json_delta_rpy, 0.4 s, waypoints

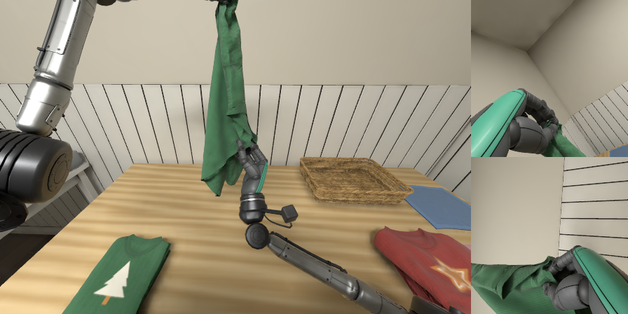R 516 -12 357, 46 55 70, 77 -63 0, 0, tips 15 48 121, 23 55 125, 4 55 125, -12 51 121, -27 52 109. L 537 23 640, 10 -82 -57, -7 57 -82, 0, tips 18 -47 121, 24 -59 126, 5 -56 124, -12 -52 122, -27 -55 109. Base. Head 0 24. Camera 143 0 534, 86 0 -51, 0 -100 0

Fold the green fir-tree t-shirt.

{"right": {"position": {"x": 10.0, "y": 5.0, "z": 25.0}, "rotation": {"roll": -2.3, "pitch": -2.3, "yaw": 6.1}, "thumb": {"thumb_x": 3.6, "thumb_y": 23.3, "thumb_z": -13.1}, "index": {"index_x": -3.0, "index_y": -16.6, "index_z": -7.9}, "middle": {"middle_x": 0.5, "middle_y": -8.4, "middle_z": -3.8}, "ring": {"ring_x": 0.0, "ring_y": -0.8, "ring_z": 0.0}, "little": {"little_x": 0.1, "little_y": 0.9, "little_z": 0.0}}, "left": {"position": {"x": 40.0, "y": 10.0, "z": -10.0}, "rotation": {"roll": 0.0, "pitch": 0.1, "yaw": 10.2}, "thumb": {"thumb_x": 1.6, "thumb_y": -23.6, "thumb_z": -13.7}, "index": {"index_x": -3.5, "index_y": 19.6, "index_z": -8.4}, "middle": {"middle_x": 0.3, "middle_y": 6.9, "middle_z": -3.3}, "ring": {"ring_x": 0.0, "ring_y": 0.1, "ring_z": 0.0}, "little": {"little_x": -0.1, "little_y": -0.7, "little_z": 0.0}}, "base": {"forward": -0.1, "left": 0.0, "turn_left": 0.0}, "head": {"pan": 0.1, "tilt": 0.1}}
